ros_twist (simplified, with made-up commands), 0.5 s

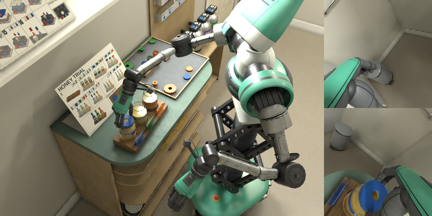R 579 58 952, 1 0 -100, 54 84 1, 64, tips 15 6 125, 24 86 125, 6 85 125, -10 43 56, -22 42 51. L 350 455 970, -1 1 -100, -82 -57 0, 96, tips 15 12 123, 21 -106 124, 4 -106 125, -12 -107 122, -28 -104 102. Base. Camera 448 1001 2083, -3 -67 -74, -100 5 -1

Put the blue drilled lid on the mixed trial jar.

right_twist: {linear: {x: 0.001, y: -0.002, z: -0.003}, angular: {x: 0.01, y: 0.01, z: -0.39}}
right_gripper: {position: 0.049}
right_thumb: {thumb_x: 0.000, thumb_y: 0.000, thumb_z: 0.000}
right_index: {index_x: 0.000, index_y: 0.000, index_z: 0.000}
right_middle: {middle_x: 0.000, middle_y: 0.000, middle_z: 0.000}
right_ring: {ring_x: 0.000, ring_y: 0.000, ring_z: 0.000}
right_little: {little_x: 0.000, little_y: 0.000, little_z: 0.000}
left_twist: {linear: {x: 0.000, y: 0.000, z: 0.000}, angular: {x: 0.00, y: 0.00, z: 0.00}}
left_gripper: {position: 0.096}
left_thumb: {thumb_x: 0.000, thumb_y: 0.000, thumb_z: 0.000}
left_index: {index_x: 0.000, index_y: 0.000, index_z: 0.000}
left_middle: {middle_x: 0.000, middle_y: 0.000, middle_z: 0.000}
left_ring: {ring_x: 0.000, ring_y: 0.000, ring_z: 0.000}
left_little: {little_x: 0.000, little_y: 0.000, little_z: 0.000}
cmd_vel: {linear: {x: 0.000, y: 0.000}, angular: {z: 0.000}}
